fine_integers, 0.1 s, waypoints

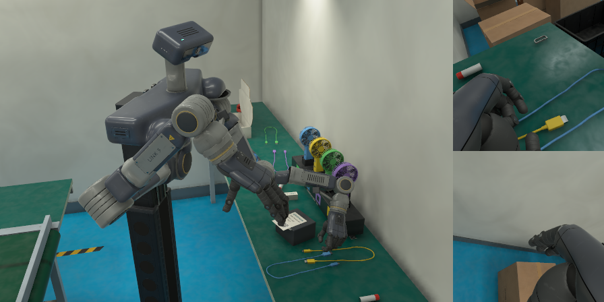R 385 -479 559, 0 0 -100, 100 0 0, 96, tips 15 -12 123, 21 106 124, 4 106 125, -13 107 122, -28 104 102. L 506 82 59, -39 -12 -91, -31 95 0, 15, tips 17 -25 106, 17 -68 108, 6 -43 74, -10 -40 66, -21 -39 60. Base. Camera 549 -1207 1051, -26 87 -43, 96 27 -4
38533,-47896,55938,-22199,-22194,2,9600,1494,-1202,12307,2112,10563,12425,394,10632,12533,-1255,10667,12163,-2815,10435,10223,50620,8215,5896,4229,-26890,878,1534,1732,-2546,10613,1737,-6816,10765,611,-4343,7426,-987,-4018,6625,-2150,-3920,5978,0,0,0

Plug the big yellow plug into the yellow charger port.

38505,-47881,55965,-22208,-22204,0,9600,1492,-1200,12307,2112,10562,12425,393,10631,12533,-1256,10666,12164,-2815,10434,10224,50028,7737,5033,4230,-26894,882,1065,1732,-3046,10513,1737,-6316,10565,606,-4356,7407,-1008,-4015,6591,-2101,-3842,5955,-10,21,5
